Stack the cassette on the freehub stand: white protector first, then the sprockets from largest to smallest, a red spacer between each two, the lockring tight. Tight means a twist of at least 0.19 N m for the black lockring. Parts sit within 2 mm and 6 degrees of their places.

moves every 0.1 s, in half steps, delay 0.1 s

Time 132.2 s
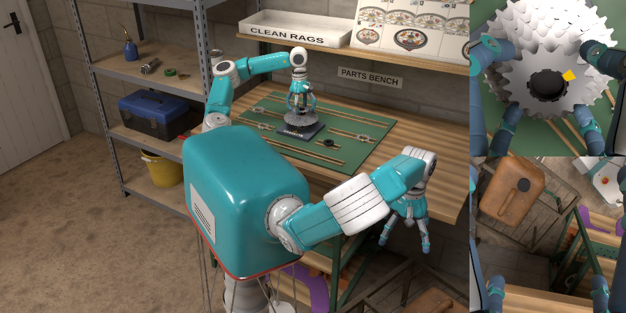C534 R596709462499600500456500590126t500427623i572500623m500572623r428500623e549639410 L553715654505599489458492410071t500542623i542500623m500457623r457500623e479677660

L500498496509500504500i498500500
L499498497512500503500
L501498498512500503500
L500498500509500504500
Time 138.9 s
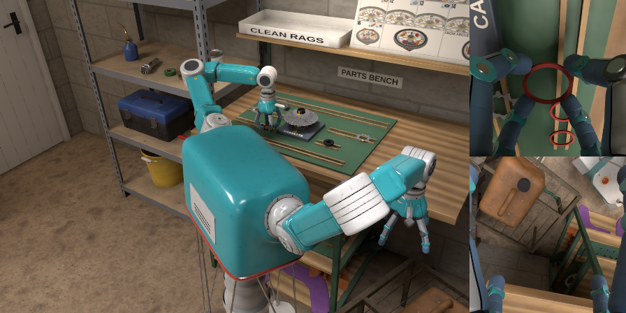C534 R596709462499600500456500590126t500427623i572500623m500572623r428500623e549639410 L521725642500600501515501401038t500527623i526500623m500475623r474500623e448672656

L585434530500500500500e590500516
L589444532
L593466533
L591486533500500500500
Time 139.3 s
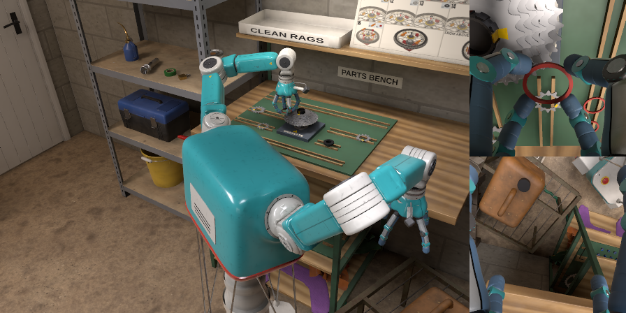C534 R596709462499600500456500590126t500427623i572500623m500572623r428500623e549639410 L540712649500600500515500401038t500527623i526500623m500475623r474500623e467672659

L572502526
L545510517
L519506507
L504500502t500498500m500502500
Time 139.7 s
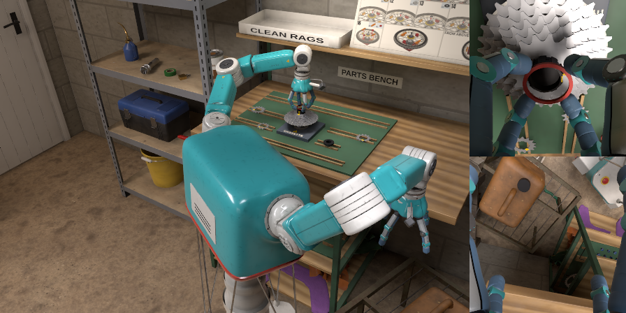C534 R596709462499600500456500590126t500427623i572500623m500572623r428500623e549639410 L554713653500600500516500401038t500527623i526500623m500475623r474500623e483674659

hold
hold
hold
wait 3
L493506501
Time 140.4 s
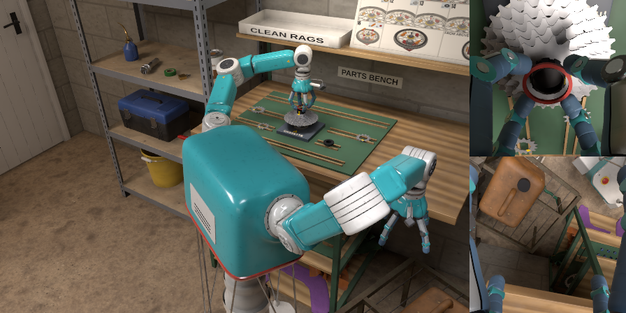C534 R596709462499600500456500590126t500427623i572500623m500572623r428500623e549639410 L554713653500600500516500401038t500526623i526500623m500474623r474500623e483675659

L490514502
L492516503
L497514501
L500508500
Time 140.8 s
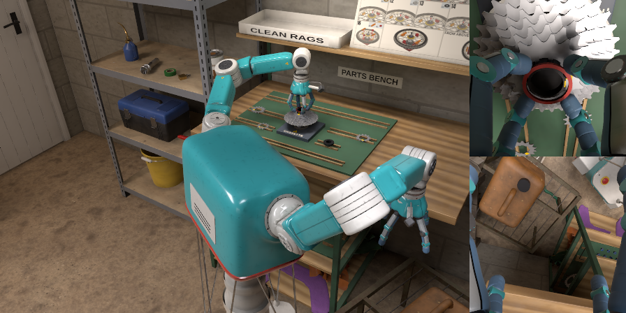C534 R596709462499600500456500590126t500427623i572500623m500572623r428500623e549639410 L553716654500600500516500401038t500526623i526500623m500474623r474500623e482675659

hold
hold
Lr501500500
L498496499t500499500i499500500m500501500
Lt500501500i501500500m500499500r499500500
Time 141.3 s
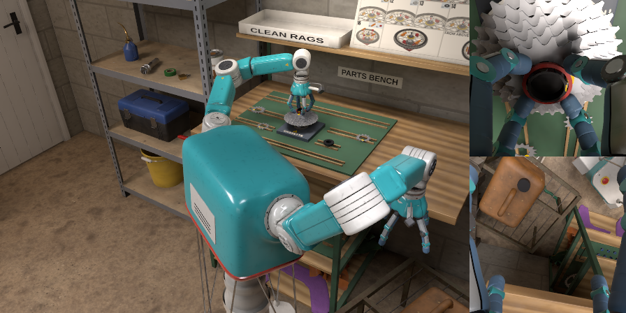C534 R596709462499600500456500590126t500427623i572500623m500572623r428500623e549639410 L553717654500600500516500401038t500526623i527500623m500474623r474500623e482676660

Lt500502500i502500500m500498500r498500500
L500492500t500504500i504500500m500496500r496500500
L500488500t500504500i504500500m500496500r496500500
L498482499i503500500m500496500
